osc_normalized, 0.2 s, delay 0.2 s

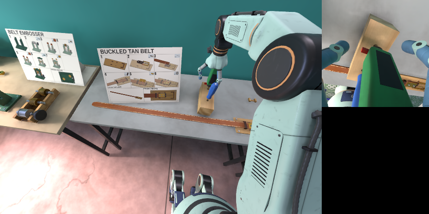R 561 25 143, -4 -9 -100, -19 -98 9, 91, tips 0 -53 147, 46 27 147, -47 27 147. Base. Head 9 57. Camera 48 220 607, 53 8 -84, 15 -99 0

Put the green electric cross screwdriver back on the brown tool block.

[0.002, 0.000, 0.165, 0.000, 0.000, 0.000, -0.27, 0.000, 0.000, 0.000, 0.000, 0.000, 0.000, 0.000, 0.000, 0.000, 0.000, 0.000, 0.000, 0.000, 0.000]
